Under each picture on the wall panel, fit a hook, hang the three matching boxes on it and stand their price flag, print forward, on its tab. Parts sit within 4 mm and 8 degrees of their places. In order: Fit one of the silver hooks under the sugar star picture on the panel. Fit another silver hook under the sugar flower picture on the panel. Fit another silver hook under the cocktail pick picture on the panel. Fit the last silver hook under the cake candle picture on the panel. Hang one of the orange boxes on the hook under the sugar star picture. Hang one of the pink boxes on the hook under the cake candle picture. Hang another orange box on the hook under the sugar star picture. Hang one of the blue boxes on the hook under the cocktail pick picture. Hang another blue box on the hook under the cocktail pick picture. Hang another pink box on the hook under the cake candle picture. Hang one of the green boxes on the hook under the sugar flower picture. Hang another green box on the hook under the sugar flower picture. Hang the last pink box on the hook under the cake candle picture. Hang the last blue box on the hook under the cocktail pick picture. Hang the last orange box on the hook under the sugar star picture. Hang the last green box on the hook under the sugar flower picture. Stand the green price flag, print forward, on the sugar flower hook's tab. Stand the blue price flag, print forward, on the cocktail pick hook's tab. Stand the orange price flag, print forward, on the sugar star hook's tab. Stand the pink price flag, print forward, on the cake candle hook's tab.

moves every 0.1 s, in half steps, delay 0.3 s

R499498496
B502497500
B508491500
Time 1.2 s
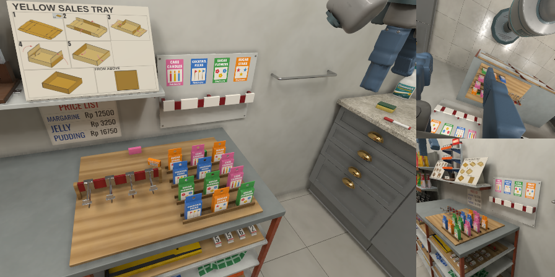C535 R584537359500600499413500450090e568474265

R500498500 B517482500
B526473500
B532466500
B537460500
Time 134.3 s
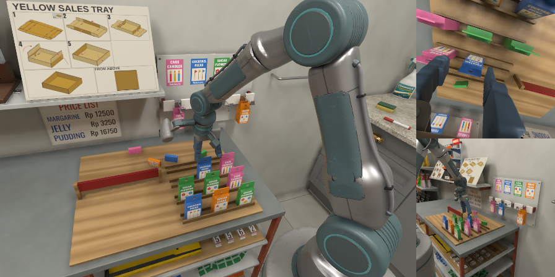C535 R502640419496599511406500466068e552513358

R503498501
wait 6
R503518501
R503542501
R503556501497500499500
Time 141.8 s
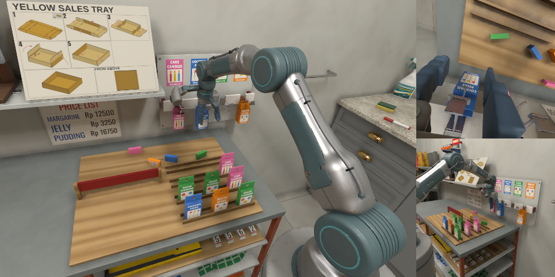C535 R504636479496599511407500464068e548541393

hold
hold
hold
B499496500
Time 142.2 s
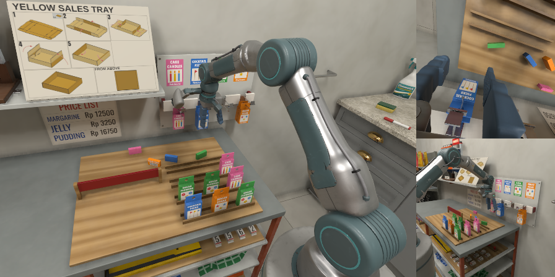C535 R506636474496599511407500464068e549535388

B497484500
B494469500
B492456500
B491450500
B491450500
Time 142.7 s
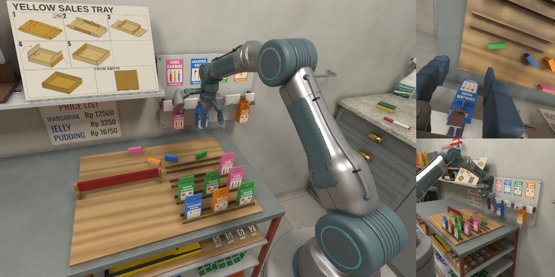C535 R507636474497599511407501464068e552535389

B492458500
B494471500
hold
hold
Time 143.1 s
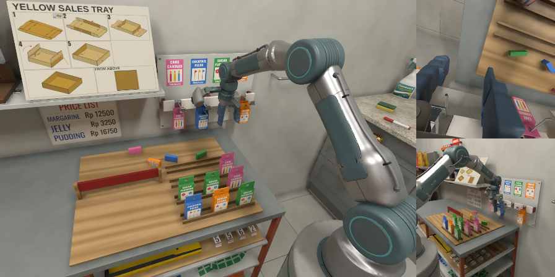C535 R526636481496599510407500464068e571535396

hold
hold
hold
hold
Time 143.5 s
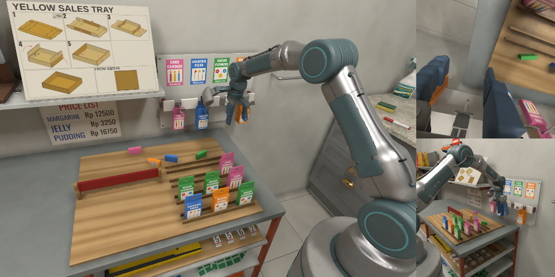C535 R535636484496599510407500464068e578535399

hold
R504498481497472499500
R507500464495444496500
R508500458494430494500
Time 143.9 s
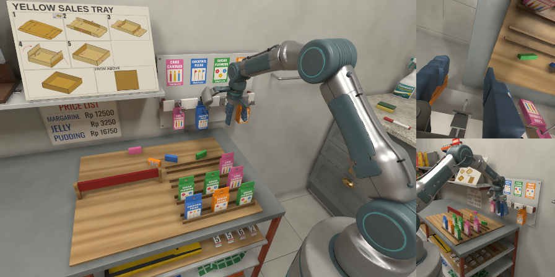C535 R535636484496599510407500464068e578535399

R507500457494428494500
R509500456494428494500
R509500456494428492500
R508500458496428491500
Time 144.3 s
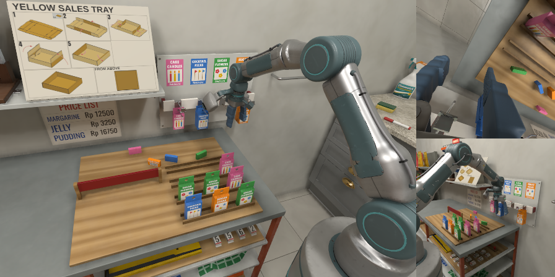C535 R536637478496600506424501435068e579533397

R508500458499428491500
R510500457499428491500
R508500458499428491500
R509502460501428490500
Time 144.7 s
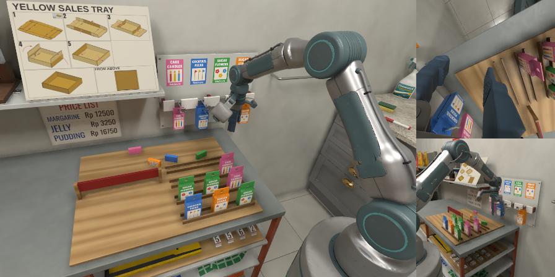C535 R537637469499600501469501405068e579530394

R509500460502428492500
R508498458502428492500
R508498461503430491500
R508500461504430492500
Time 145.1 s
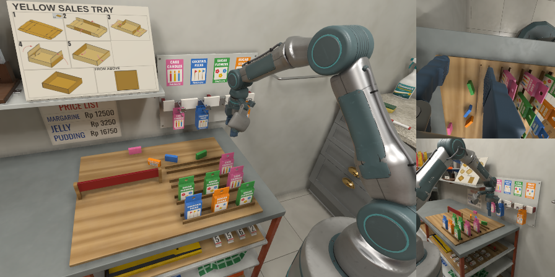C535 R539638461505600502523501403068e579525388

R505500461506428494500
R506500462508428494500
R505500461509428496500
R505500461508428497500
